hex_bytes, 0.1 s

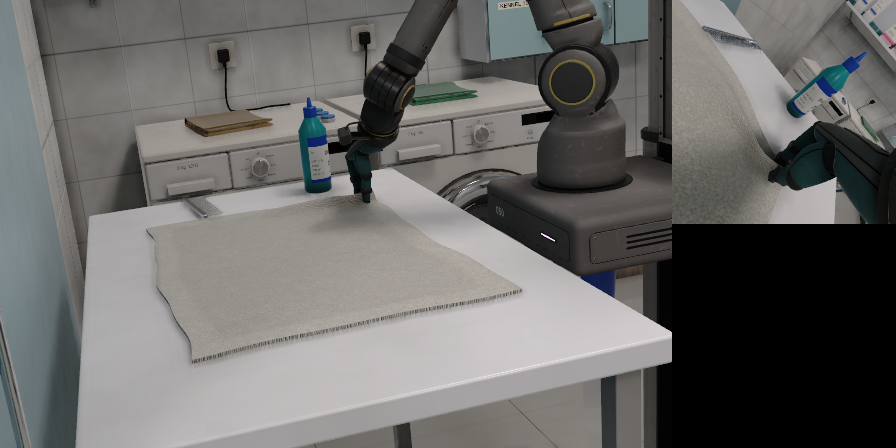R 9 359 1395, -1 100 0, -38 0 92, 0, tips 12 30 105, 18 43 106, 2 43 106. Camera 374, -3 28 96, 99 10 0

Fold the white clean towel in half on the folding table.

8058017DF800800800FFF800800800800800800800800800
